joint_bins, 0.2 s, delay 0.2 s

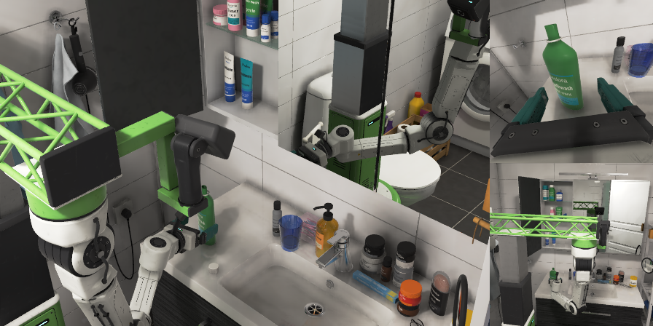R joints -96 8 -37 77 -68 -28 -102, 35 547 102, -26 94 -24, 96 27 1, 94. Torso joints 571. Camera 1279 -477 1344, -60 59 -54, 71 70 -2

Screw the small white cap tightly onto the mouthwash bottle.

133 130 123 148 178 96 83 243 128
